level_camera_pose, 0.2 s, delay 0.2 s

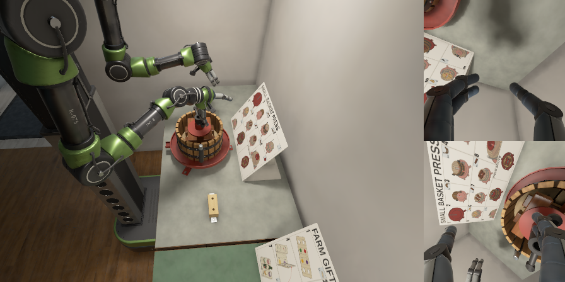R 28 661 705, 45 85 28, -72 53 -44, 126, tips 0 -75 145, 12 72 147, -12 74 146. L 12 708 997, 39 91 17, -41 1 91, 52, tips 0 35 146, 12 -34 147, -12 -34 146. Base. Camera 950, 1 78 63, 100 -1 0
R507665426545585528428553456126t500500500i500500500m500500500 L503677499539591517459501591052t500500500i500500500m500500500 B500500500

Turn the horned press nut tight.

R489665431545585528428553456126i500502499m500501500 L503677499539591517459501591051t500499500
